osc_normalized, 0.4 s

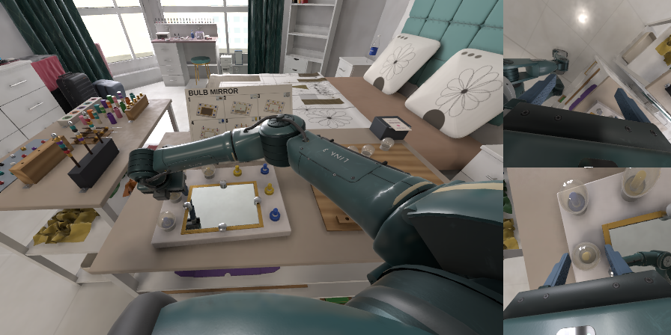R 568 11 863, 40 -11 -91, -35 -94 -3, 64. L 311 322 1086, 1 0 -100, 100 7 1, 110. Base. Head -26 42. Camera 105 -37 1326, 67 -33 -67, -44 -90 0

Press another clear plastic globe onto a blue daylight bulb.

[-0.060, -0.024, 0.319, 0.000, 0.000, 0.000, -0.16, 0.000, 0.000, 0.000, 0.000, 0.000, 0.000, -1.00, 0.000, 0.000, 0.000, 0.000, 0.000]
